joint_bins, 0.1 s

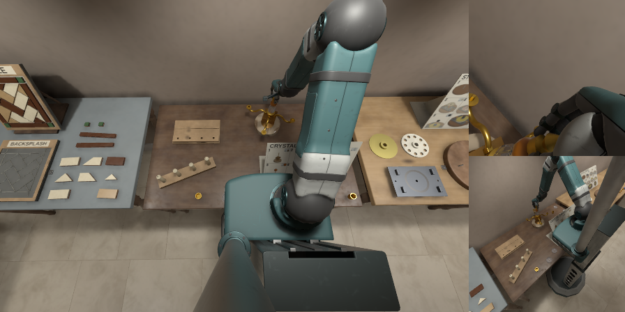R joints 4 40 119 -16 -9, 583 -27 258, 1 -10 -100, 100 6 0, 18, tips 16 28 124, 24 61 125, 6 62 125. Torso joints 823. Base. Head 0 69. Camera -5 173 988, 36 0 -93, 0 -100 0

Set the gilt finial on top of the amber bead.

128 128 128 128 128 63 128 126 128 128 130 128 128 130 128 128 128 128 128 128 128
